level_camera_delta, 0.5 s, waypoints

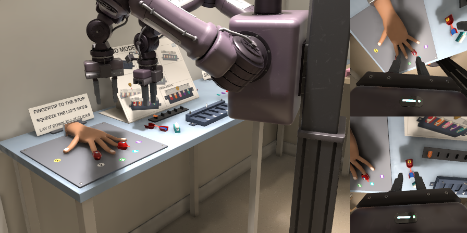R -100 388 1218, 0 100 0, 55 -1 83, 31. L -219 328 1065, 0 100 0, 95 0 31, 40. Base. Camera 493, -1 34 94, 100 3 0

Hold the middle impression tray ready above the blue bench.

R503499502500500500500 L503499502500500500500 B453428356
